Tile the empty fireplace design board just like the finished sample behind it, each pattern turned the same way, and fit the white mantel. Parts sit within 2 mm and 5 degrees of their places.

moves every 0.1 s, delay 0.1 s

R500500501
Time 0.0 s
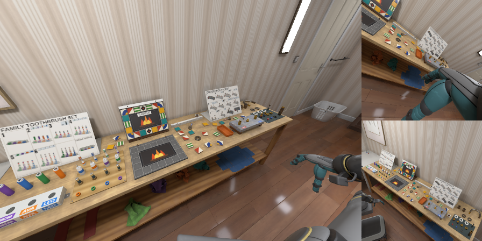C533 R608598314500600500505500600081t513490603i518589604m503590605e540552252

R507505502t500506501i500494501m500494500
R517512503t500511501i500489501m500488500
R531521505500499500500t500511501i500488501m500488500
R542528507500498500500t500512500i500489500m500488500
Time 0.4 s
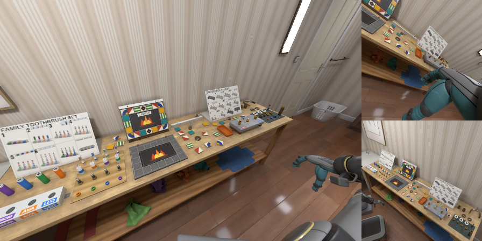C533 R613601315500600500505500600068t513499605i518579606m503580605e544551255

R549533508500497500500t500505500i500498500m500499500
R552535508t500515500i500491500m500496500
R553536508501498499500t500502500i500498500m500497500
R553537508501498499500t500509500i500494500m500495500
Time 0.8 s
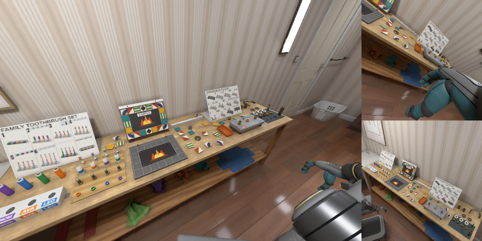C533 R631613317499600500502500600049t513510605i518570606m503574605e560555267

R553537508501497499500t500496500i500502500m500498500
R553537508501497499500
R550534508501497499500
R546532507
